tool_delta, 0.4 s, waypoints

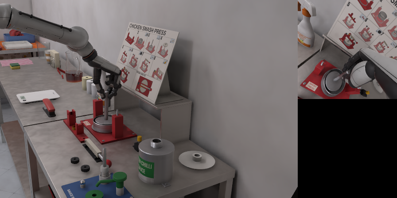R -179 445 1341, 0 100 0, 86 0 51, 5, tips 22 51 176, 34 78 178, 9 77 178, -14 61 80, -31 59 73. Base. Camera 615, 1 33 95, 100 -2 0

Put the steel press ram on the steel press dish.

R497496513496498500495t505527490i495482492m499489494r500500500l501499501
